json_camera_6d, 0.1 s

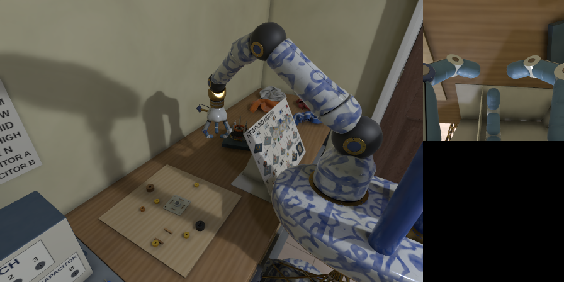R 24 -22 1055, 0 84 54, 87 -27 42, 36, tips 0 -26 133, 22 13 132, -23 13 132. Base. Camera 681, 0 -85 -53
{"arm": {"position": [0.024, -0.022, 1.055], "rotation": [-0.495, -0.464, 0.735, 0.869, -0.269, 0.416], "gripper": 0.036, "thumb": [0.000, -0.026, 0.133], "index": [0.022, 0.013, 0.132], "middle": [-0.023, 0.013, 0.132]}, "base": [0.000, 0.000, 0.000]}

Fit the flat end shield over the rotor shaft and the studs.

{"arm": {"position": [0.000, 0.009, 1.021], "rotation": [-0.502, -0.463, 0.731, 0.865, -0.273, 0.421], "gripper": 0.036, "thumb": [0.000, -0.026, 0.133], "index": [0.022, 0.013, 0.132], "middle": [-0.023, 0.013, 0.132]}, "base": [0.000, 0.000, 0.000]}
